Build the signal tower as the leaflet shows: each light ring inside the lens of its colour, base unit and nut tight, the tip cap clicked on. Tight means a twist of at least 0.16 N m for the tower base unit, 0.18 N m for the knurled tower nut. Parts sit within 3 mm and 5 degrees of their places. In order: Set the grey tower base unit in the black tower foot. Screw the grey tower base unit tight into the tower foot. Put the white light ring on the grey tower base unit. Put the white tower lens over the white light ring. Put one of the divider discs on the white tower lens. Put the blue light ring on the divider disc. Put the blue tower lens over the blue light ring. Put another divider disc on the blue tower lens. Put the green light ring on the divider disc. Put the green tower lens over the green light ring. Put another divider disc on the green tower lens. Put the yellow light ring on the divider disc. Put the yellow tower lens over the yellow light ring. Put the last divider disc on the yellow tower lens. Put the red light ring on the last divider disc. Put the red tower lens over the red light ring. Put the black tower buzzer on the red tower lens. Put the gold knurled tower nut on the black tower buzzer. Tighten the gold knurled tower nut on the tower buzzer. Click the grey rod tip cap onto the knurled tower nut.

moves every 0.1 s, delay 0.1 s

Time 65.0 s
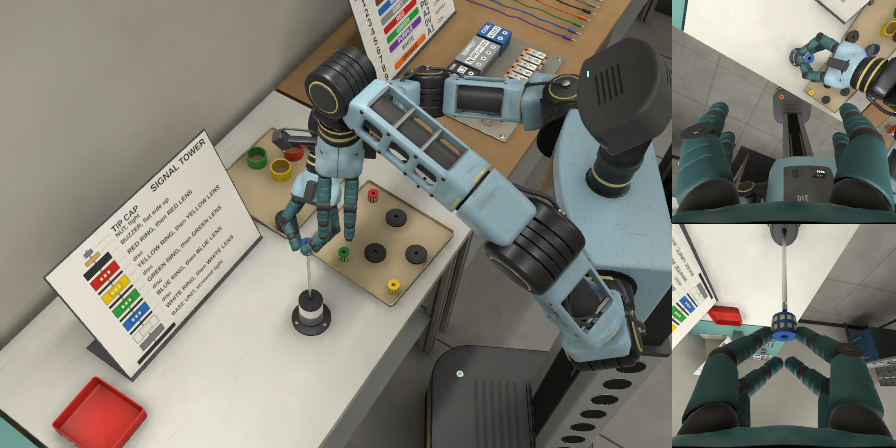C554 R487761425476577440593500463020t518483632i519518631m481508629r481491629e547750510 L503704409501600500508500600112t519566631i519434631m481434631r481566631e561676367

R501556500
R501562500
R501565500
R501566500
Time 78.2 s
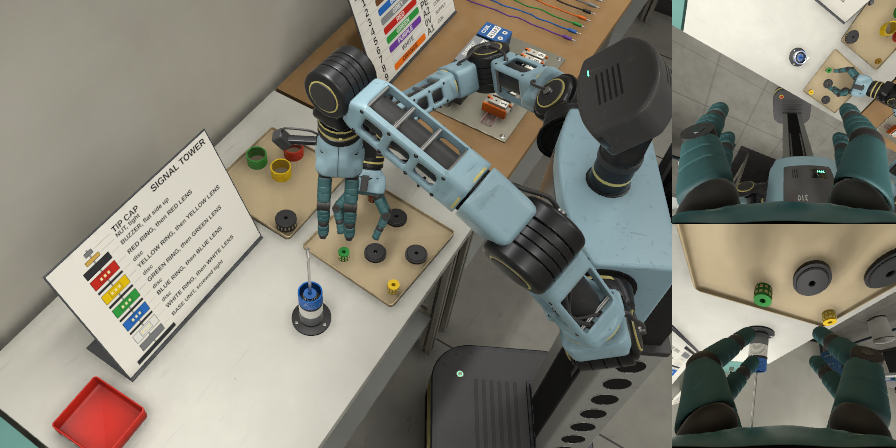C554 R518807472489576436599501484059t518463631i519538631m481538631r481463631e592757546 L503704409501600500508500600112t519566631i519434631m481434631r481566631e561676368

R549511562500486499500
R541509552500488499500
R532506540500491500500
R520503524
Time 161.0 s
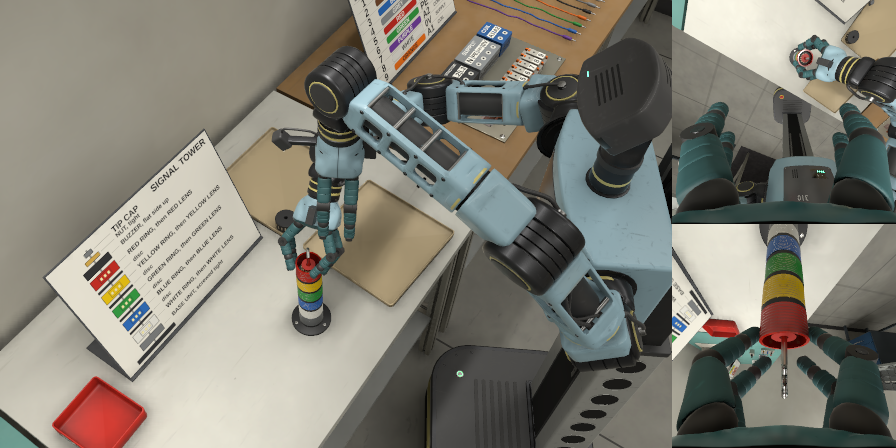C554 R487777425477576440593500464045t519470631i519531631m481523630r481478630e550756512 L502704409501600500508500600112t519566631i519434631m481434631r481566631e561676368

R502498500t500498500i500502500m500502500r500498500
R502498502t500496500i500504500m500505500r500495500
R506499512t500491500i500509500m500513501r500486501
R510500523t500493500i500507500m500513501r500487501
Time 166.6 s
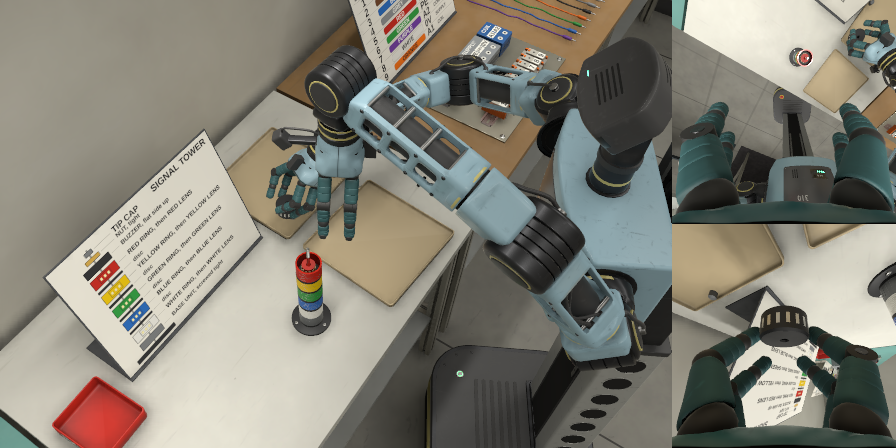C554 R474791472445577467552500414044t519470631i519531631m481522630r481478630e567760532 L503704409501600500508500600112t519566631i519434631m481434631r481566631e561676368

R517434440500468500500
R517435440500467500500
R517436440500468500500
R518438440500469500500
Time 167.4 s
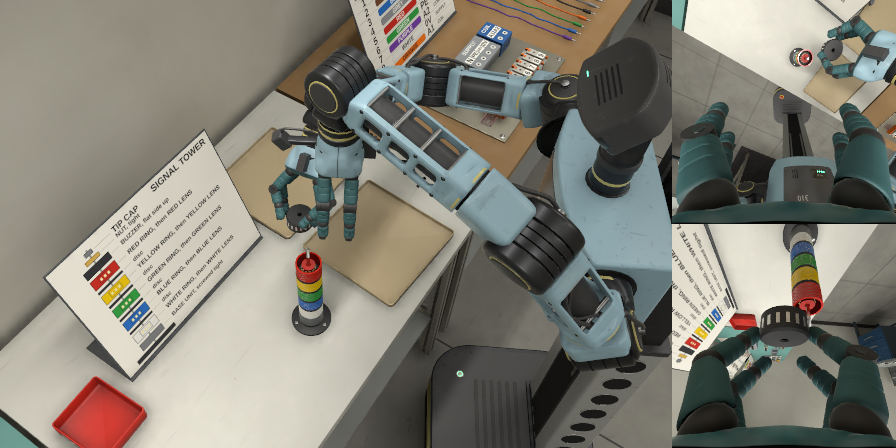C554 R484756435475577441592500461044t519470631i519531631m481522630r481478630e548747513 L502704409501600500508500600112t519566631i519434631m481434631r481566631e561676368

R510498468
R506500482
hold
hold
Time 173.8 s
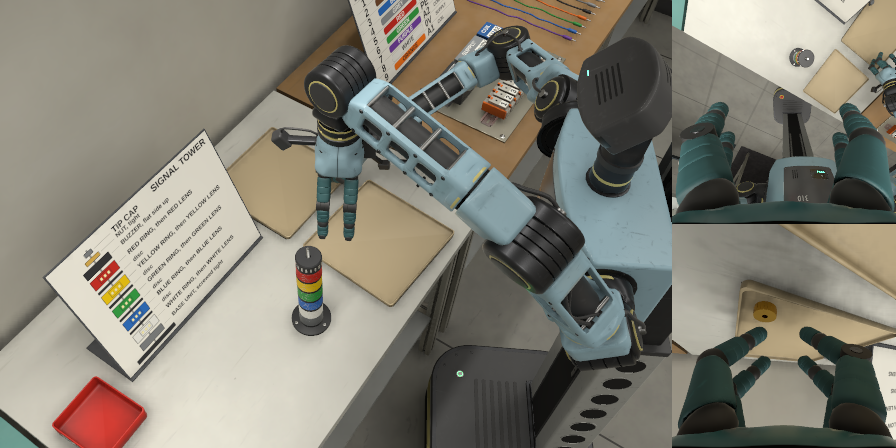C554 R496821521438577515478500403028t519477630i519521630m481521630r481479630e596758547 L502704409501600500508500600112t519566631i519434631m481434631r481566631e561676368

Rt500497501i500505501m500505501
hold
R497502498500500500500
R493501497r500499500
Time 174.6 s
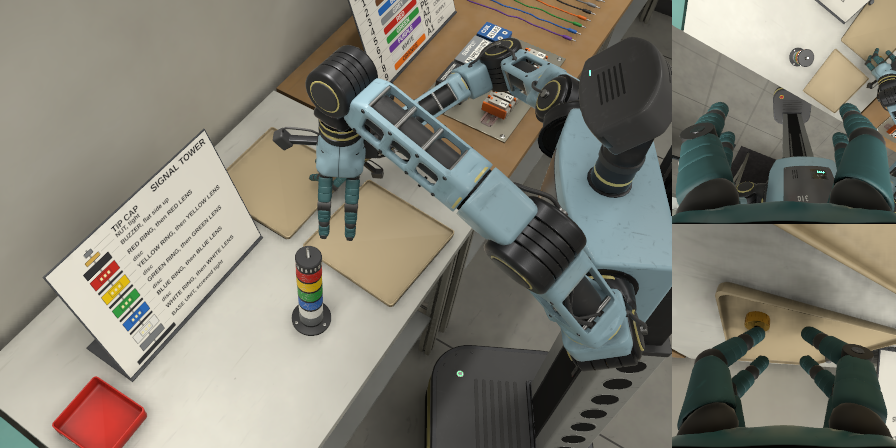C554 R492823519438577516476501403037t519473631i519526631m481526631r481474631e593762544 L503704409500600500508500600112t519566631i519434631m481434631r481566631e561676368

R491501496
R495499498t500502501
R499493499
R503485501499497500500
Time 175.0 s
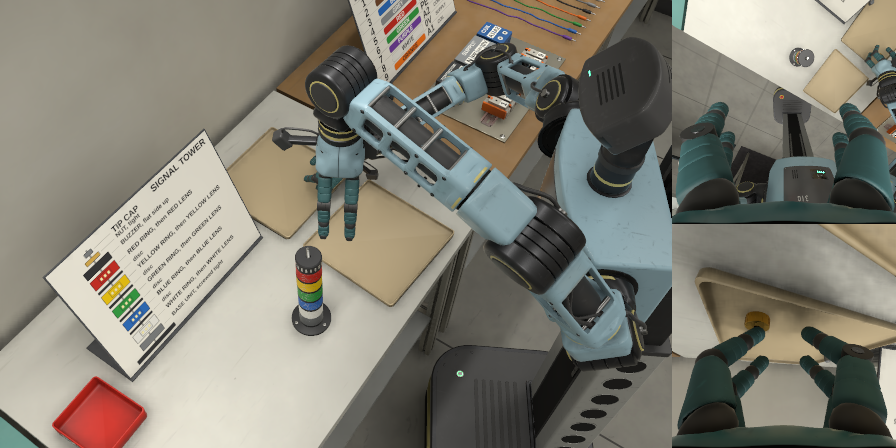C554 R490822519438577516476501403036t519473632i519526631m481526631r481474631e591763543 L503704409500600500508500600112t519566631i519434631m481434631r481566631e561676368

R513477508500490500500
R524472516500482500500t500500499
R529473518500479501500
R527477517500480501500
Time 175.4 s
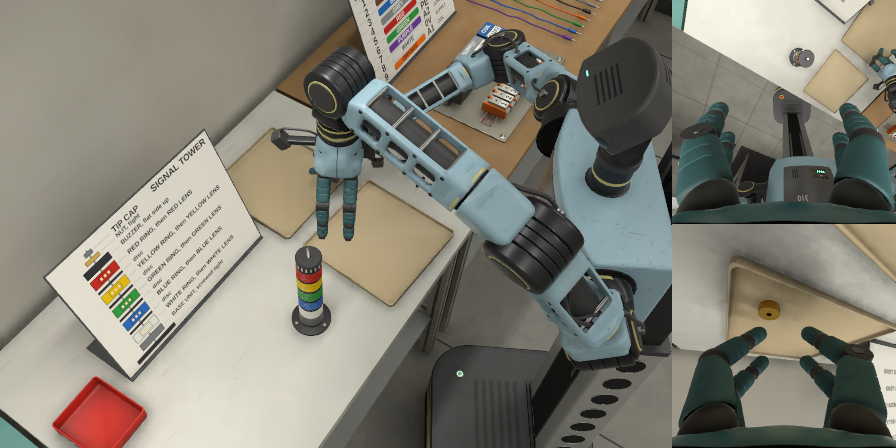C554 R495815522436577507490501401036t519474631i519526631m481526631r481474631e598753549 L503704409501600500508500600112t519566631i519434631m481434631r481566631e561676367

R518485511500487500500
hold
hold
hold
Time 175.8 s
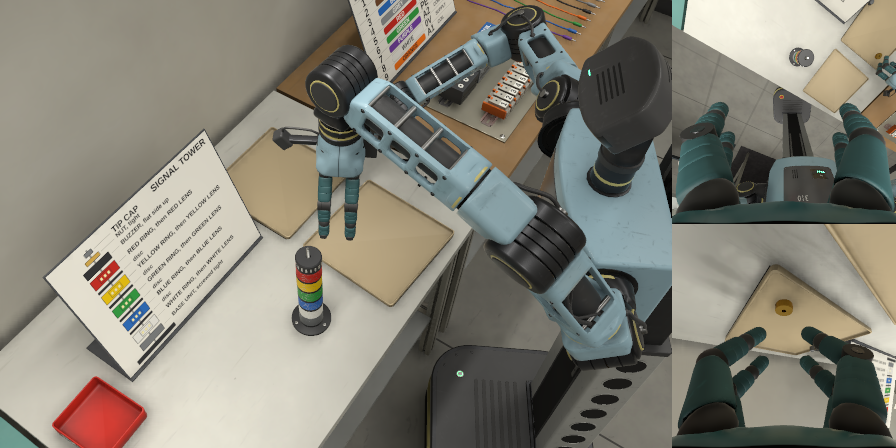C554 R500812525436577500501501400036t519474631i519526631m481526631r481474631e603746552 L502704409501600500508500600112t519566631i519434631m481434631r481566631e561676368

R502499499500499500500
R502499499
hold
hold
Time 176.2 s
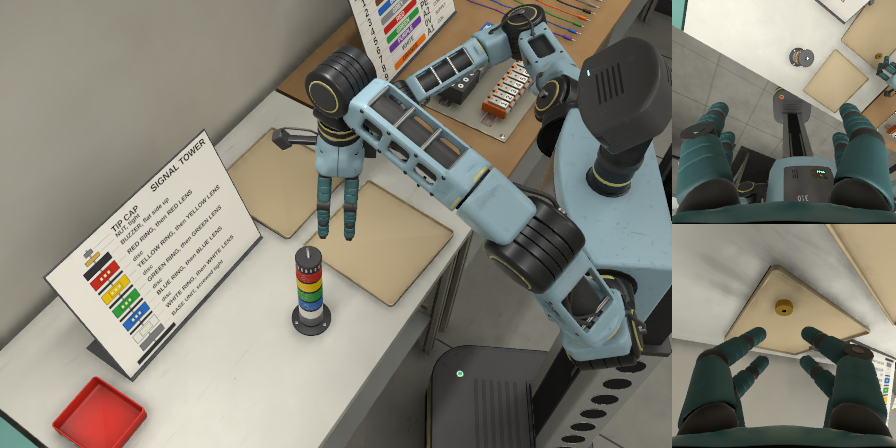C554 R500812525436577499502500400036t519474631i519526631m481526631r481474631e603745552 L503704409500600500508500600112t519566631i519434631m481434631r481566631e561676368

R492508499
R483517499
R479526499
R481529498
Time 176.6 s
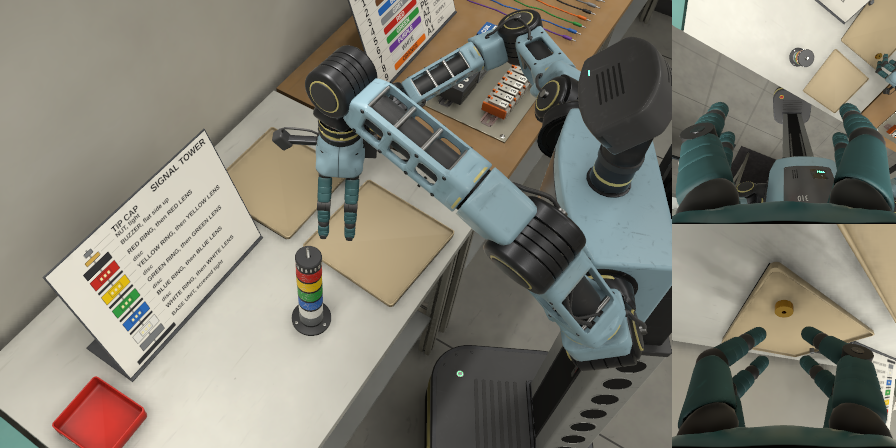C554 R496816525436577499502500400036t519474631i519526631m481526631r481474631e600751550 L503704409500600500508500600112t519566631i519434631m481434631r481566631e561676368

R487529498500500501500
R493525499
R498517499
hold
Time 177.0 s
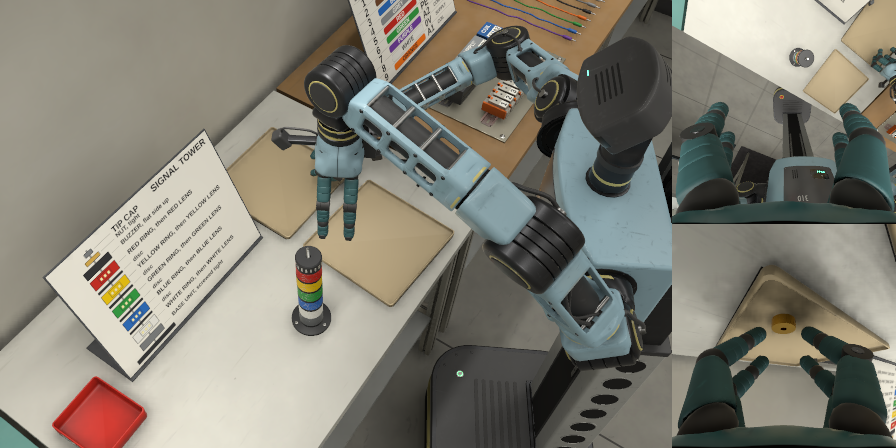C554 R492825525436577498502500400036t519474631i519526631m481526631r481474631e597757547 L502704409500600500508500600112t519566631i519434631m481434631r481566631e561676367

hold
hold
hold
Rt500511500i500488500m500488500r500512500
R500500500
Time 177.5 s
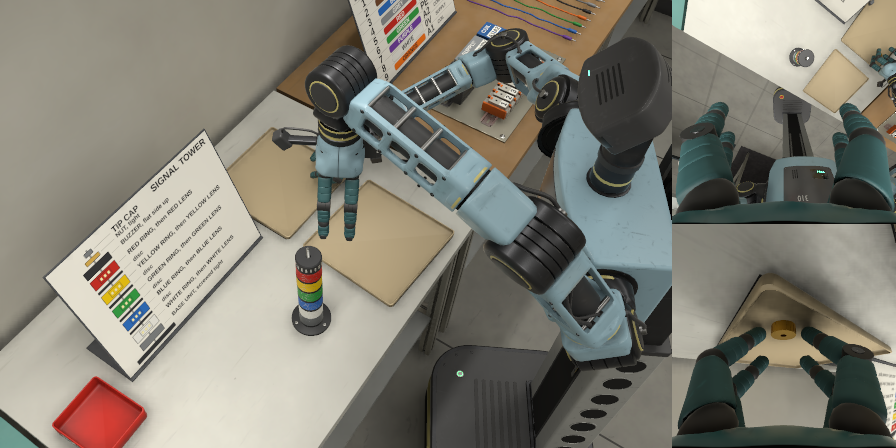C554 R492825525436576499502500400035t519474631i519526631m481526631r481474631e597757547 L503704409500600500508500600112t519566631i519434631m481434631r481566631e561676368

Rt500511500i500488500m500489500r500511500
R500500501t500503499i500492498m500495498r500506498
Rt500505498i500488496m500493497r500508497
Rm500494497r500507496
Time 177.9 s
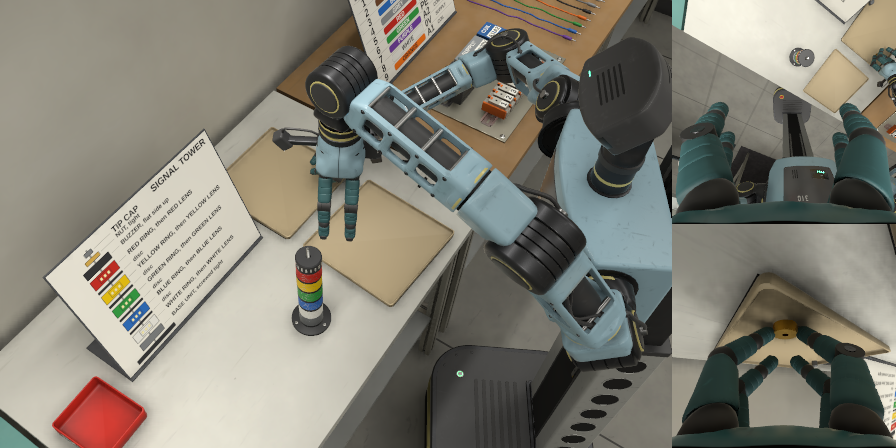C554 R492825524436577498502500400021t519483631i519520632m481514630r481487631e596757547 L503704409500600500508500600112t519566631i519434631m481434631r481566631e561676368

Rt500507498i500486496m500493498r500507498
R501498500i500487496m500496499
R501487500
R500474499e500486505
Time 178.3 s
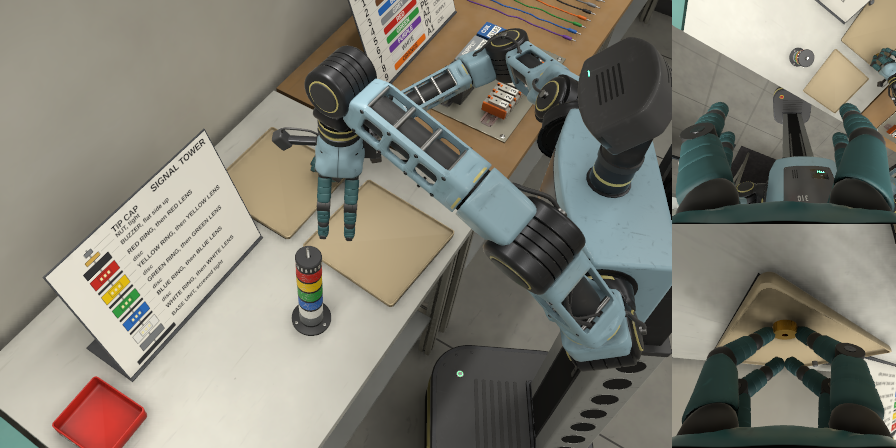C554 R492825525436577498502500400020t519483631i519519632m481508628r481493628e597757547 L503704409501600500508500600112t519566631i519434631m481434631r481566631e561676368

R500456493500499500500t500505499i500491498m500502501r500498501
R500446484500496500500t500504499i500493498m500504501r500496501
R499443466500490500500
R498446449500484500500t500505498i500492497m500501500r500498500
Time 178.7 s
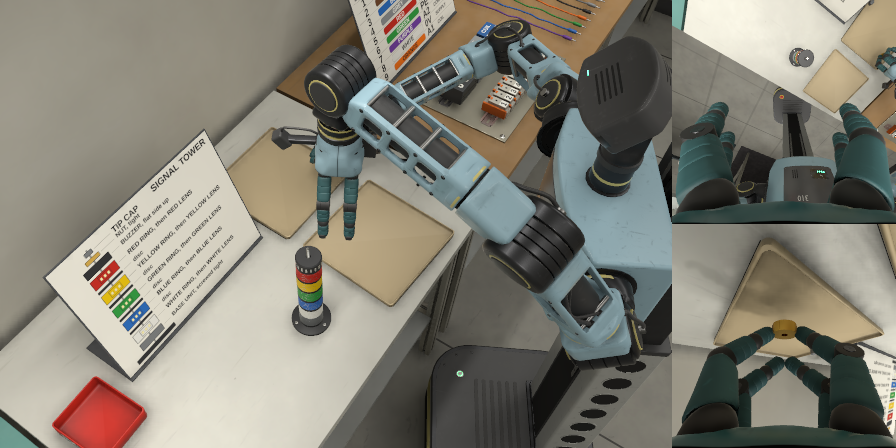C554 R492812522436577497504500400020t519483631i519519632m481510629r481491629e597751550 L503704409501600500508500600112t519566631i519434631m481434631r481566631e561676367

R497449435500480500500t500506498i500491497m500499500r500501500
R496451428500478500500i500490497m500497499r500502499
R497452426500477500500t500507498i500489497m500497499r500503499
R497452424500476500500i500488496m500497499r500503498
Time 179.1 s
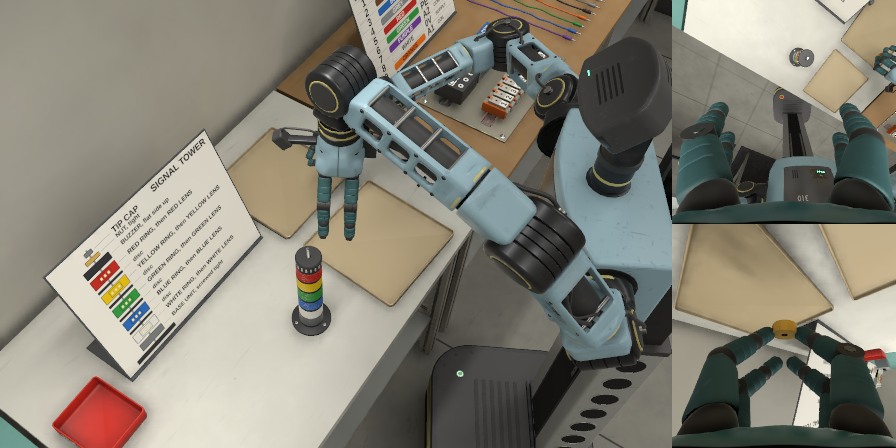C554 R491796503438577485524500403020t519483631i519519632m481510629r481491629e591752548 L502704409501600500508500600112t519566631i519434631m481434631r481566631e561676368

R497453424500476500500
R497453424500476500500t500507497r500502499e454507477
R497453425500477500500t500506498i500490497m500500501r500500501e450503472
R497453425499477500500t500504499i500493498m500503501r500497502e449497469
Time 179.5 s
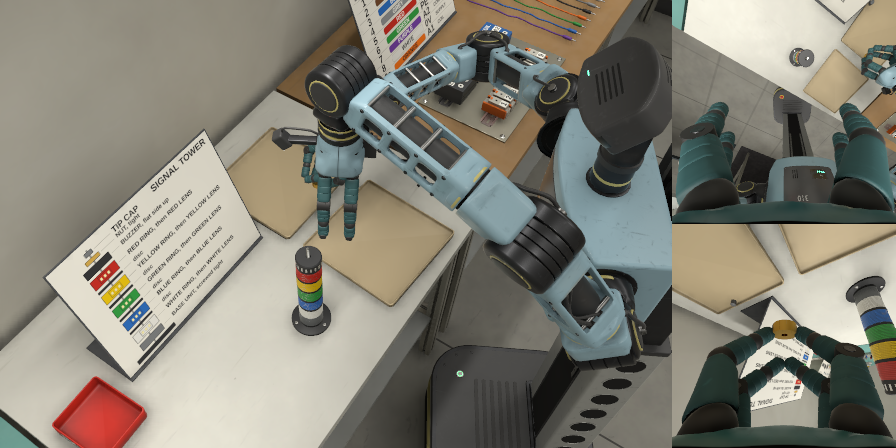C554 R489781479444577469548500412020t519483631i519519632m481508628r481493628e577755541 L503704409500600500508500600112t519566631i519434631m481434631r481566631e561676368

R498452425499477500500r500496502
R498453426499477500500m500503501
R498455427500478500500
R498460428500480500500
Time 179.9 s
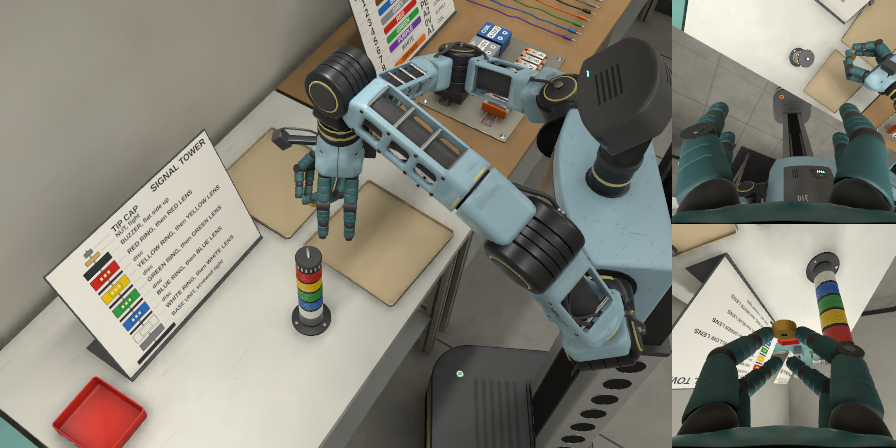C554 R488766455454577456569500427020t519482631i519519632m481511629r481490630e560752529 L502704409500600500508500600112t519566631i519434631m481434631r481566631e561676368

R498470433500485501500
R499482440500490501500
R499492450t500506498i500492498m500499499r500501499
R500498460t500507498i500491497m500498499r500502499
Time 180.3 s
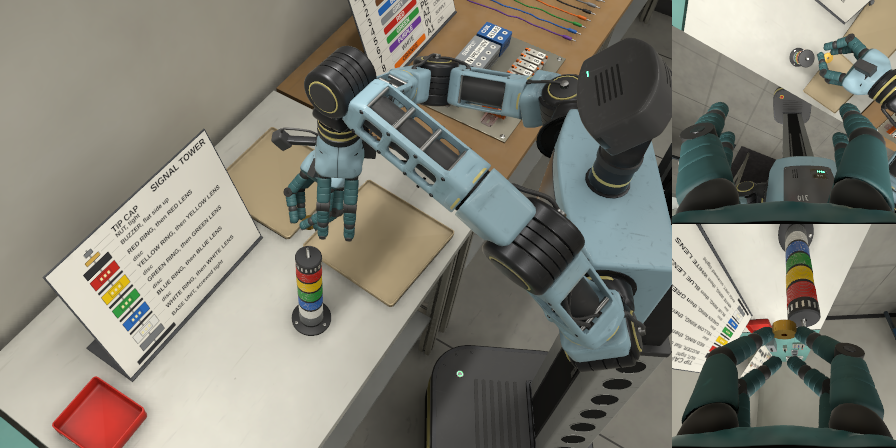C554 R487757434462577449580500440020t519482631i519519632m481511630r481490630e549748515 L502704409500600500508500600112t519566631i519434631m481434631r481566631e561676368

R500500475i500490497m500497499r500503499
R501501487t500507498i500489497m500497499r500504499
Ri500490497r500502500
Rt500504499i500493498m500502501r500498501
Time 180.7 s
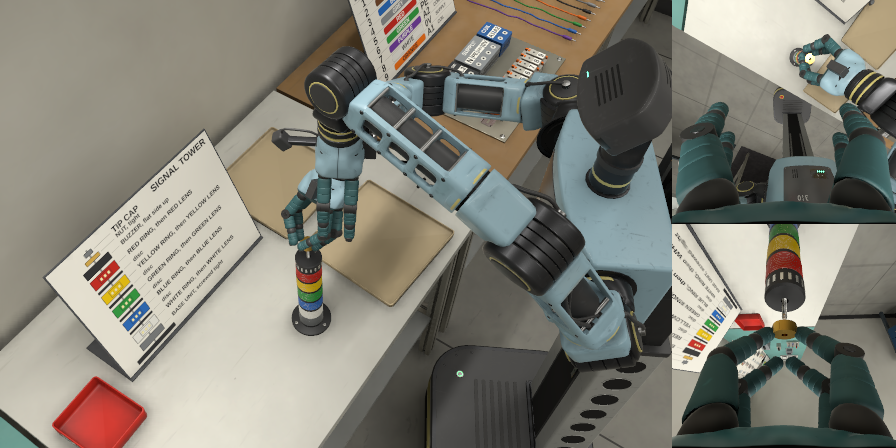C554 R487757425462577449580500440020t519483631i519519632m481509629r481493629e547748510 L502704409501600500508500600112t519566631i519434631m481434631r481566631e561676368

Rm500503501r500496501
hold
R501499500r500498500
hold
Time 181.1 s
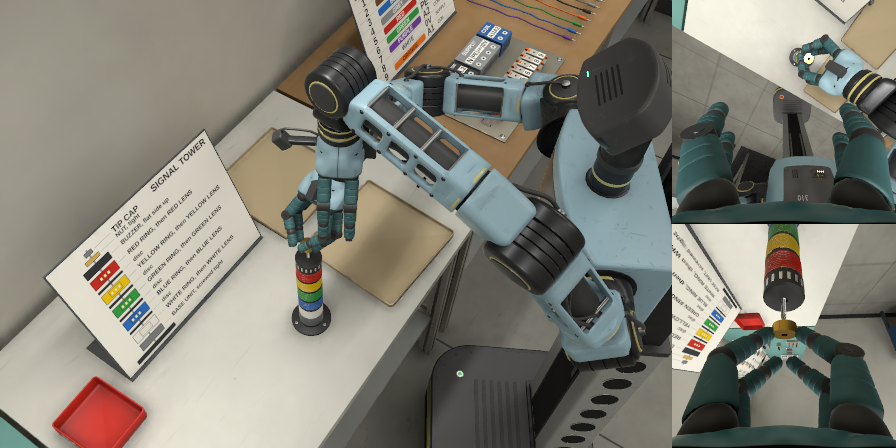C554 R487758425462577449580500440020t519483631i519519632m481511629r481489629e547748510 L502704409501600500508500600112t519566631i519434631m481434631r481566631e561676368

R501499501
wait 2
R501503501
R501507501
R501510501
R501511500
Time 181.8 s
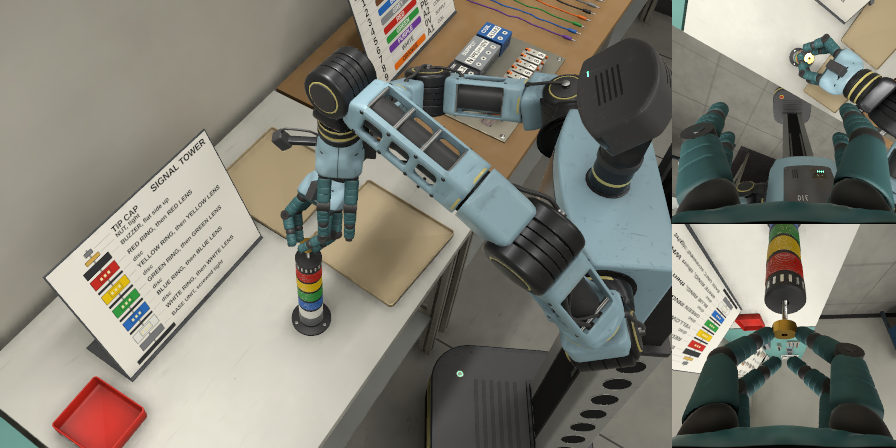C554 R487759426462577449580500440020t519483631i519519632m481511629r481489629e548749511 L502704409501600500508500600112t519566631i519434631m481434631r481566631e561676368

R502511500
R502512499
R501512500
R501511500
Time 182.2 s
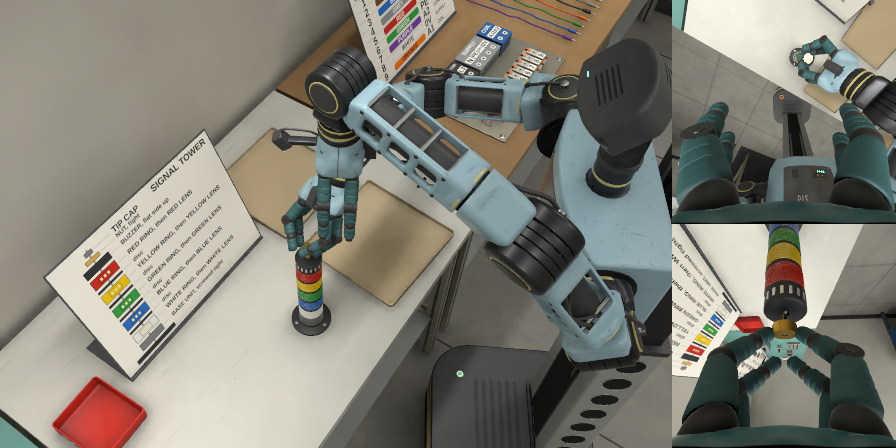C554 R487763426462577449580500440020t519483631i519519632m481511629r481489629e548751511 L502704409501600500508500600112t519566631i519434631m481434631r481566631e561676368

hold
hold
R501501500
hold
hold
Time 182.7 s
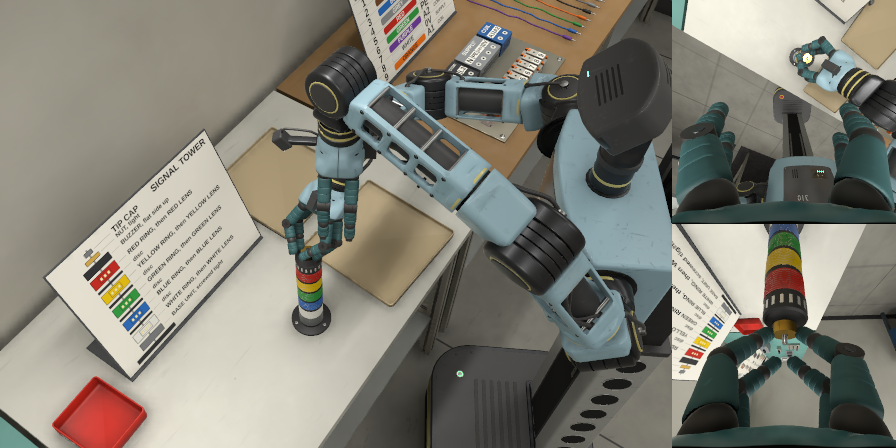C554 R487765426462577449580500440020t518483631i519519632m481511629r481489629e549752512 L503704409500600500508500600112t519566631i519434631m481434631r481566631e561676368

R505502506493500505500t500502499i500497499
R507503514488500508500t501500500i500499500
R496503526488500508500t500498500i500502500m500502500r500498500
R484501531t500495500i500504500m500505500r500495500
R490499513t500494500i500505499m500509501r500491501
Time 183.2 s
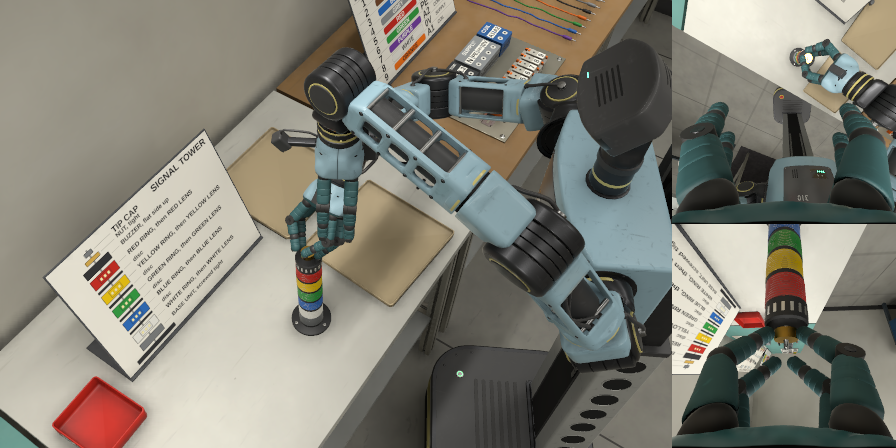C554 R487766430457569441580500440026t519482631i519523632m481512629r481488629e555757519 L503704409501600500508500600112t519566631i519434631m481434631r481566631e561676368

R502500489m500509501r500491501
R499500474500500501500i500494498m500507501r500493501
R489499471i500495499r500495501
R497499470i500495499
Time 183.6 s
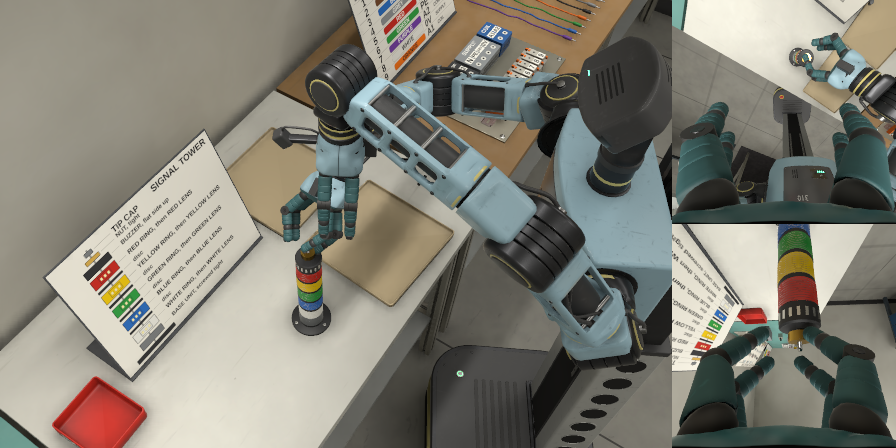C554 R486766429457567440581499441036t519477631i519529631m481521630r481479630e553757516 L503704410501600500508500600112t519566631i519434631m481434631r481566631e561676368

R512499473i500492499m500502501
R521500492i500492499
R521499512i500497500
R528499514
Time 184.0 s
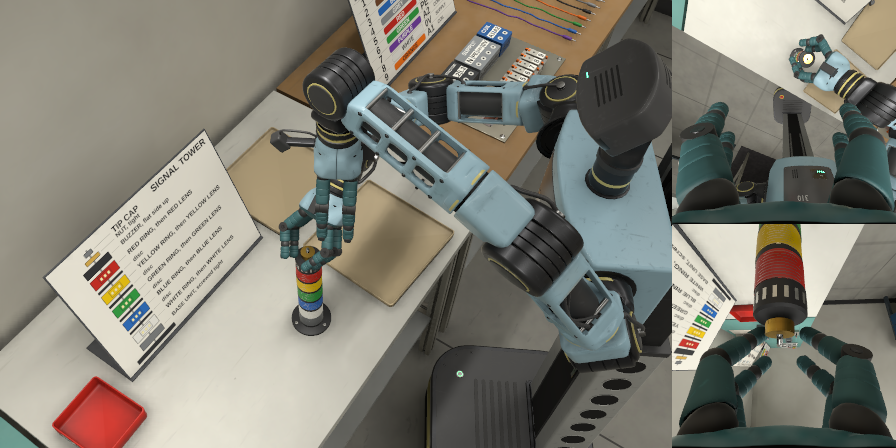C554 R487766422456567440580500440031t519476631i519523630m481523631r481478631e552757515 L502704409501600500508500600112t519566631i519434631m481434631r481566631e561676368

R533499507t500502499i500501500
R503499517t500504499i500501501
R467499532t500508498
R465499521t500506499
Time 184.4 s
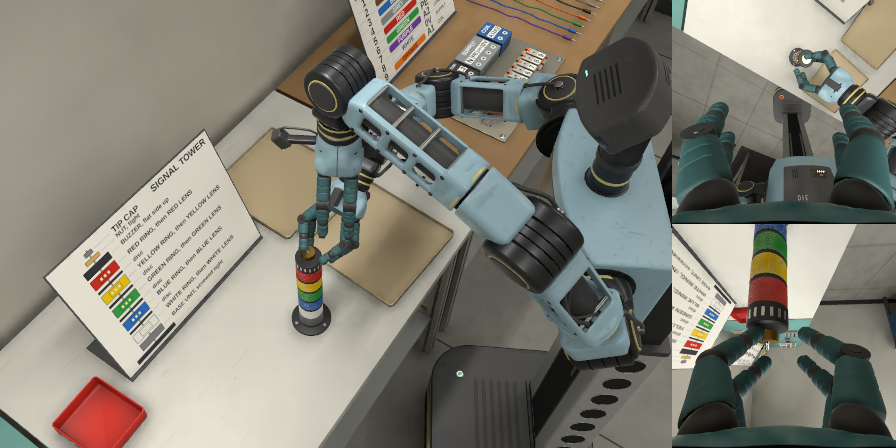C554 R493766428455567440580500440032t519475631i519523631m481523631r481477631e555758520 L503704409500600500508500600112t519566631i519434631m481434631r481566631e561676368

R485500497t500501500
R494500479
R488500474i500496499
R495500471t500499500i500496499
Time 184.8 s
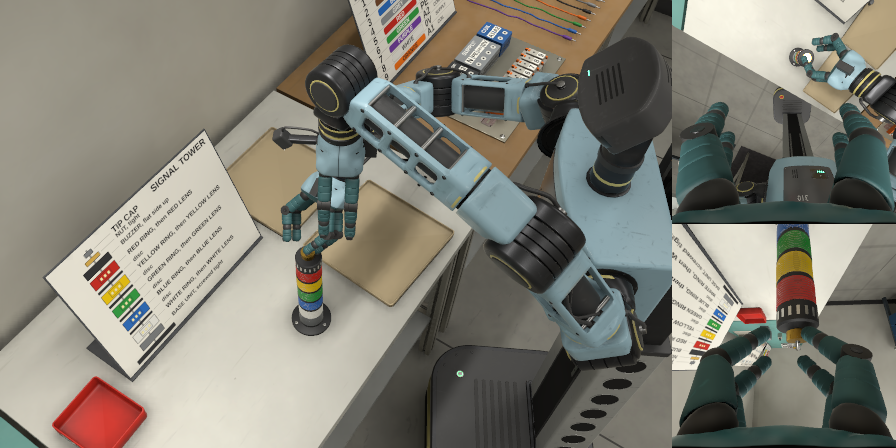C554 R486766429457567440581499441034t519478631i519527632m481523631r481477631e553757516 L503704410500600500508500600112t519566631i519434631m481434631r481566631e561676368

R511500472i500492499
R520500491i500491498
R521498511i500498500
R529498514
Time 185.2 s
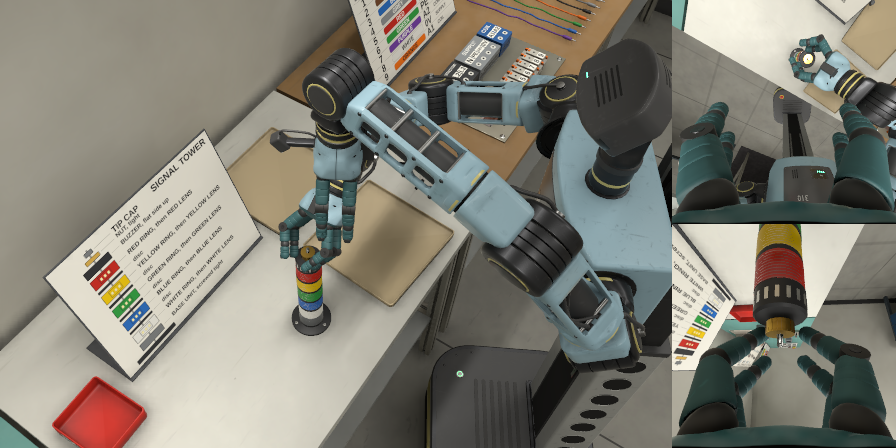C554 R487766422456567440580500440029t519476631i519521631m481523631r481477631e552757515 L502704408501600500508500600112t519566631i519434631m481434631r481566631e561676368

R533499507t500502500
R503499517i500501500
R467500532t500507499
R465499521t500506499
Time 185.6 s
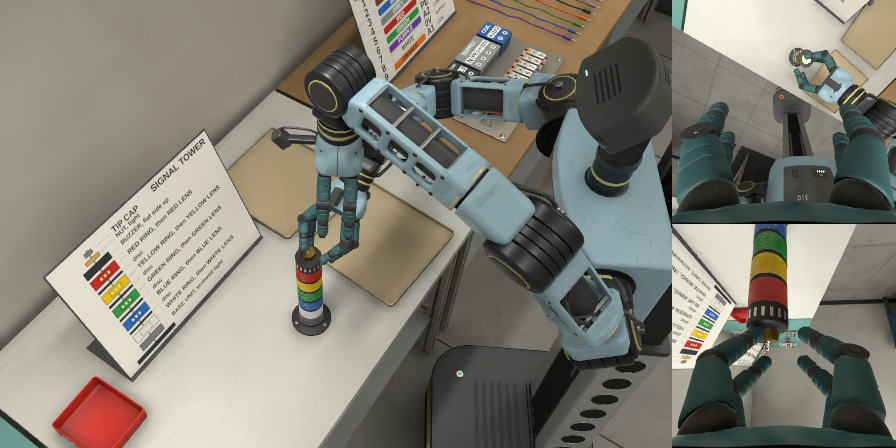C554 R493766428456567440580500440031t519475632i519522631m481523631r481477631e555758520 L503704409500600500508500600112t519566631i519434631m481434631r481566631e561676368

R485500497t500501500
R494500479
R488500474
R496499471t500499500i500496500e488496481
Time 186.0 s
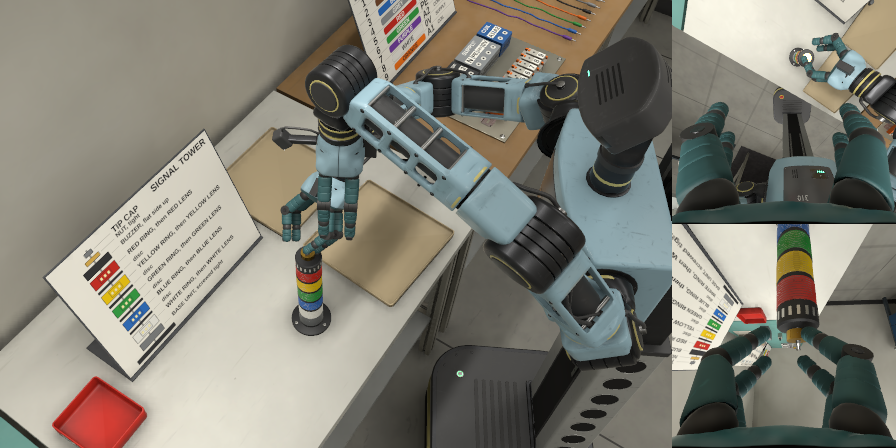C554 R486766429457567440581499441033t519478631i519527631m481523631r481477631e553757516 L503704410500600500508500600112t519566631i519434631m481434631r481566631e561676368

R511500472e494498490
R519500491i500491499
R521499511i500498500
R529499514
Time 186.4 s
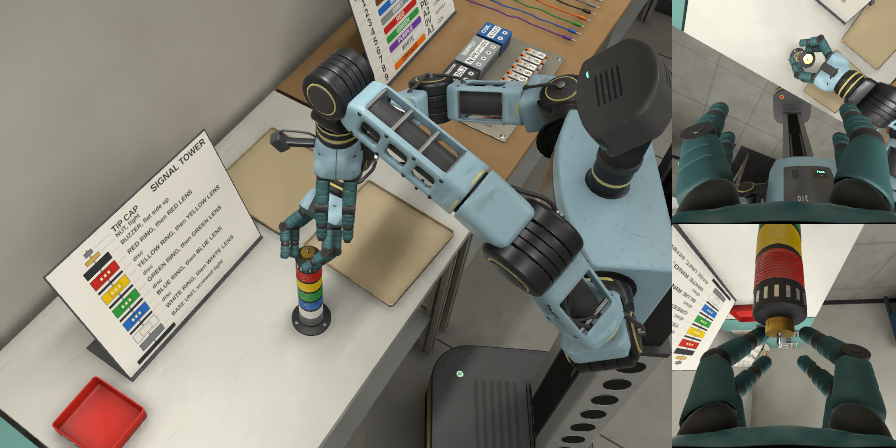C554 R487766422456567441580500440029t519477631i519522631m481523631r481477631e552757515 L502704408501600500508500600112t519566631i519434631m481434631r481566631e561676367

R534499506
R503499517t500504499i500501500
R467499531t500507499i500501500
R465500521t500506499
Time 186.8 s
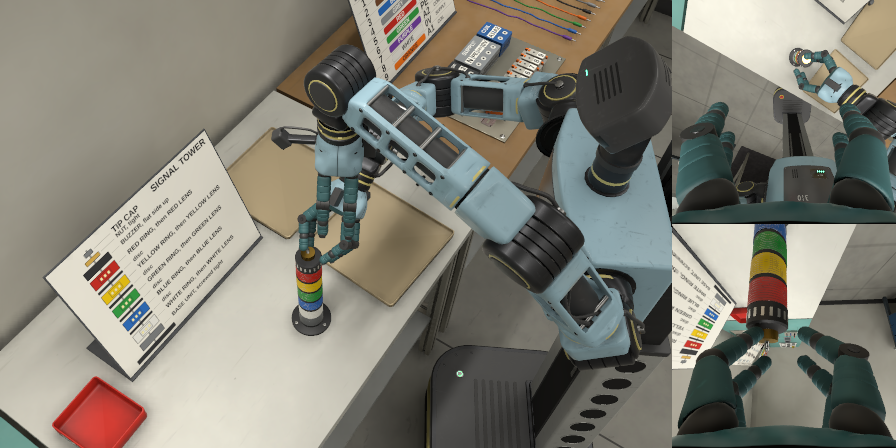C554 R493766428455567440580500440031t519475631i519522631m481523631r481477631e555757520 L503704409500600500508500600112t519566631i519434631m481434631r481566631e561676367

R485500497t500501500
R493499480
R487499474t500499500
R496499471i500496500
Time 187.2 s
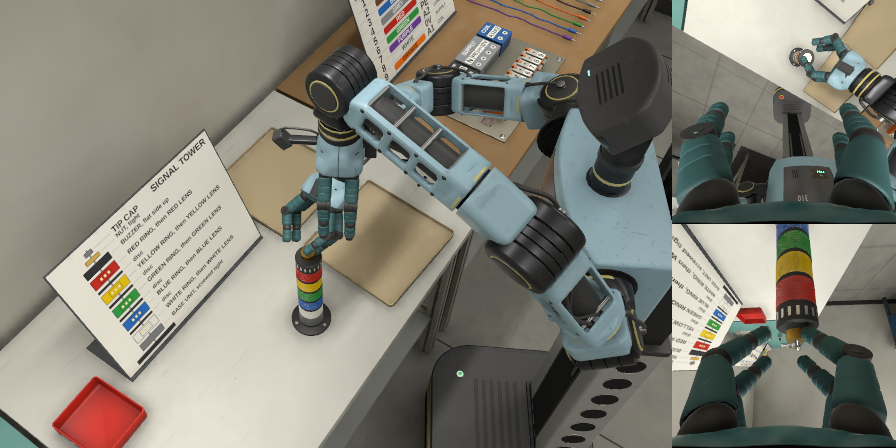C554 R486766429457567440581499441034t518478631i519528631m481523631r481477631e553756517 L503704410500600500508500600112t519566631i519434631m481434631r481566631e561676368

R511500472i500492499
R520500490i500491499
R521499511i500497499
R529499514i500501500
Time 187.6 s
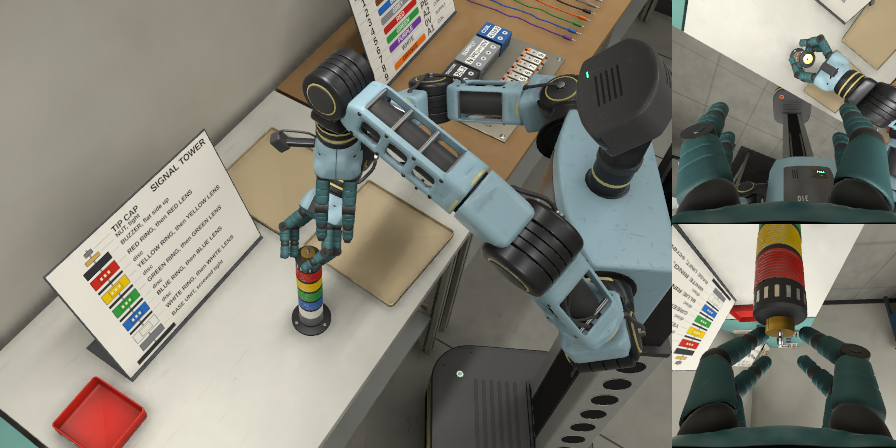C554 R487766422456567441580500440029t518477631i519522631m481523631r481477631e552757515 L502704408501600500508500600112t519566631i519434631m481434631r481566631e561676367

R534499507
R503499517
R467499531t500507499
R464500521t500506499
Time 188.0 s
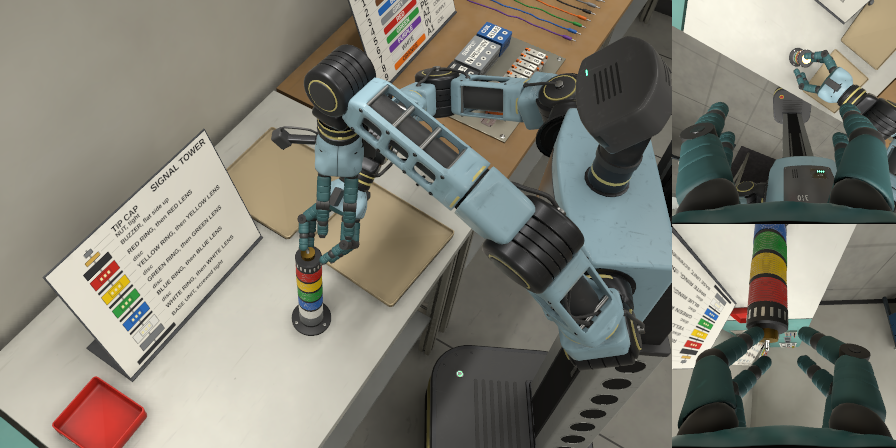C554 R493766428455567440580500440032t518475631i519523631m481523631r481477631e555757520 L503704409500600500508500600112t519566631i519434631m481434631r481566631e561676367

R485500497t500501500
R494499480
R488499474i500496500
R496499471t500499500i500496500
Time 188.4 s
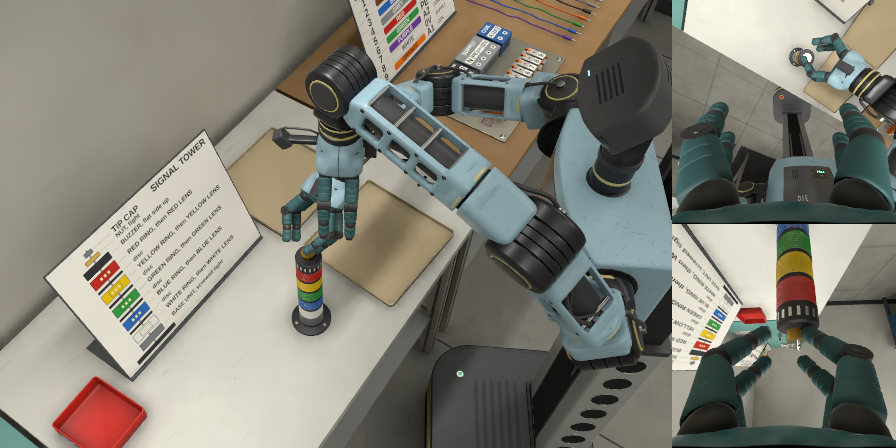C554 R486766429457567440581499441034t518478631i519528631m481523631r481477631e553756516 L503704410500600500508500600112t519566631i519434631m481434631r481566631e561676368

R511500472i500492499
R520500490i500491499
R518499512i500497499
R511499520i500501500
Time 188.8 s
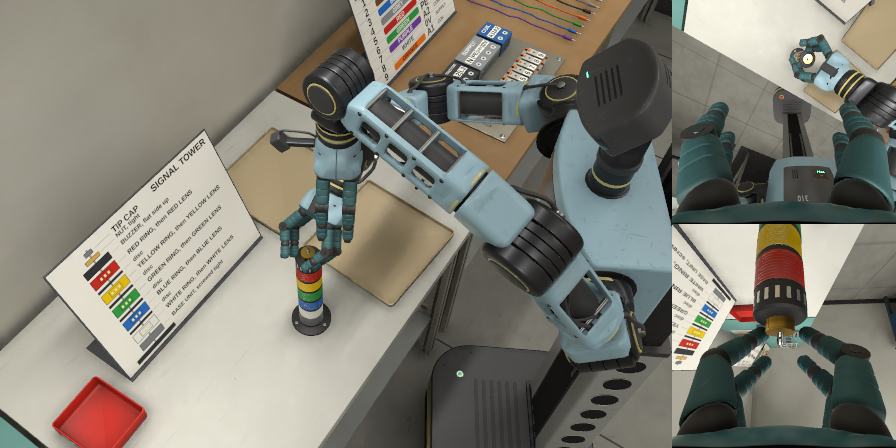C554 R487766422456567440580500440029t518476631i519522631m481523631r481477631e552757515 L502704408501600500508500600112t519566631i519434631m481434631r481566631e561676367

R506499515
Rt500502499
Rt500501500
hold
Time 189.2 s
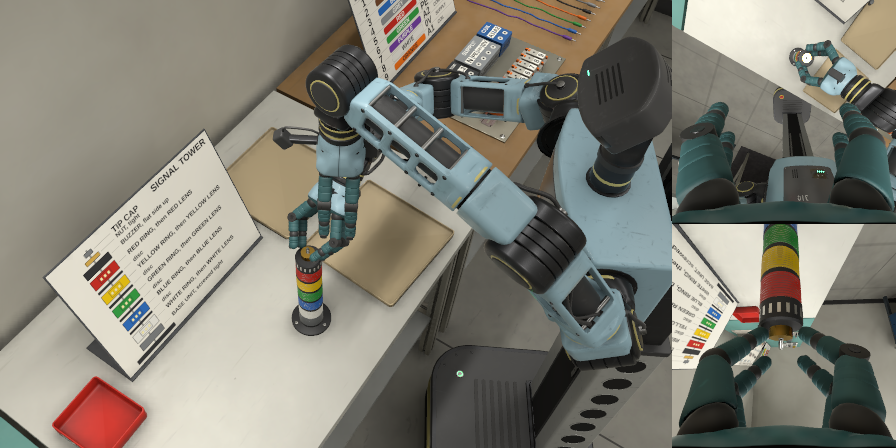C554 R489766427456567440580500440030t518477631i519523631m481523631r481477631e554757518 L503704409500600500508500600112t519566631i519434631m481434631r481566631e561676368

hold
hold
R519499494e502499504
R529499492
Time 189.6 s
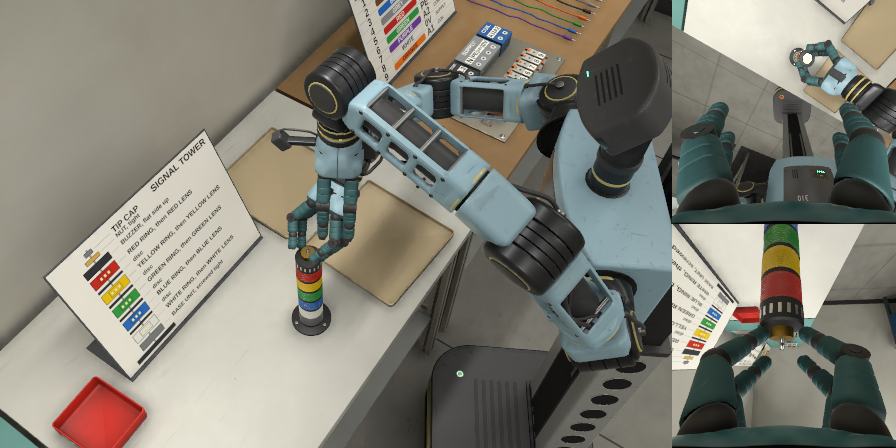C554 R489766427456567440580500440030t518477631i519523631m481523631r481477631e554757518 L502704409501600500508500600112t519566631i519434631m481434631r481566631e561676367

R502500511
R468500530
R466500521t500504499
R486499497
